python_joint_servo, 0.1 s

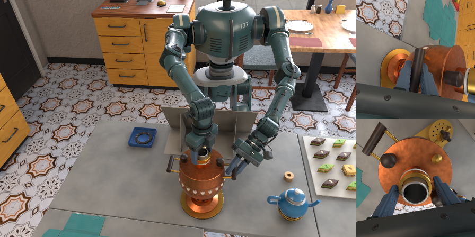R joints 99 11 -120 33 -62 83 158, 645 -202 276, 0 0 -100, -64 77 0, 67. L joints 73 -2 -79 34 100 -39 -164, 676 -98 199, 38 -66 -65, -21 -75 63, 18. Torso joints 456. Base. Camera 1319 -301 1024, -76 3 -64, 8 100 -5
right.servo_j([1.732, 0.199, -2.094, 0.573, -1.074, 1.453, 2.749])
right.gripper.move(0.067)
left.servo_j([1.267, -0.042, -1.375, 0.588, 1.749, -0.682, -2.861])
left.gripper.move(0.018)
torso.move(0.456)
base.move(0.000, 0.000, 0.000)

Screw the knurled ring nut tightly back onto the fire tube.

right.servo_j([1.732, 0.200, -2.094, 0.573, -1.074, 1.453, 2.766])
right.gripper.move(0.070)
left.servo_j([1.262, -0.042, -1.374, 0.586, 1.750, -0.682, -2.872])
left.gripper.move(0.000)
